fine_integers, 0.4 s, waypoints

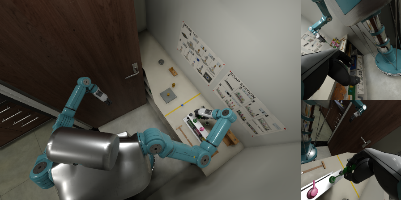R 122 -601 1103, 2 3 -100, 73 68 4, 18, tips 15 31 124, 24 63 125, 7 64 125. L 431 4 1070, -2 -2 -100, 71 71 -3, 45, tips 16 -17 125, 24 -76 126, 6 -77 126. Base. Camera -44 -221 2169, 34 -8 -94, -28 -96 -2
12181,-60145,110333,12528,28684,532,1803,1496,3052,12388,2363,6314,12507,684,6396,12505,43144,403,107026,-11990,-28886,484,4453,1564,-1706,12464,2387,-7636,12567,613,-7681,12566,0,0,0

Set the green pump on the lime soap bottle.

12223,-60272,109633,12296,28834,535,251,1797,5362,11584,2177,5174,12127,621,5198,11998,43146,410,107025,-11989,-28887,483,4426,1547,-1720,12464,2383,-7642,12564,617,-7676,12570,4,-6,0
